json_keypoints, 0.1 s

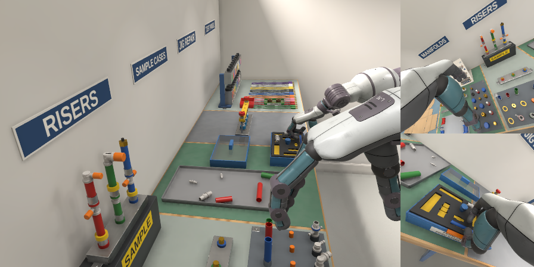R 394 -575 59, 8 -5 -100, 96 -25 9, 6, tips 24 39 133, 26 77 136, 9 54 93. L 584 418 445, 0 0 -100, -100 0 0, 119, tips 22 14 152, 30 -130 154, 6 -130 154. Base. Camera 723 761 714, 9 -91 -41, -100 -7 -6
{"right": {"points": [384.5, -568.8, 178.2, 381.4, -572.0, 57.6, 406.9, -578.5, 60.0], "thumb": [23.7, 38.9, 132.7], "index": [26.4, 77.3, 135.7], "middle": [8.6, 54.1, 92.6]}, "left": {"points": [583.9, 418.4, 565.0, 514.7, 418.0, 444.8, 653.7, 418.1, 445.1], "thumb": [21.5, 13.7, 151.9], "index": [29.9, -129.7, 153.6], "middle": [5.8, -130.2, 154.5]}, "base": [0.0, 0.0, 0.000]}

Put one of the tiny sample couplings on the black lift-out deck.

{"right": {"points": [398.7, -560.2, 201.5, 395.0, -563.1, 80.9, 420.7, -569.5, 83.2], "thumb": [23.8, 39.0, 132.7], "index": [26.4, 77.1, 135.7], "middle": [8.6, 54.2, 92.8]}, "left": {"points": [583.6, 418.7, 564.7, 514.4, 418.2, 444.6, 653.4, 418.4, 444.9]}, "base": [-0.1, -0.1, 0.000]}
